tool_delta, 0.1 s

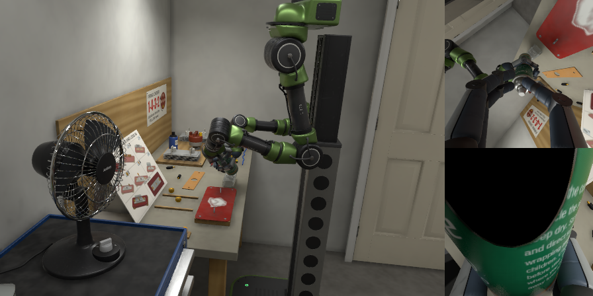R 5 584 1553, -60 75 -27, -69 -33 64, 2, tips 0 -8 140, 12 12 140, -12 11 141. L 21 476 1405, 33 50 80, -79 61 -6, 11, tips 0 14 145, 12 -14 146, -12 -14 146. Base. Camera 700, 1 30 95, 100 -4 0

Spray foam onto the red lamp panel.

R493443479513489487498t500523485i500493499m500488497 L500500500500500500503t500502501i500499500m500499500 B500500500
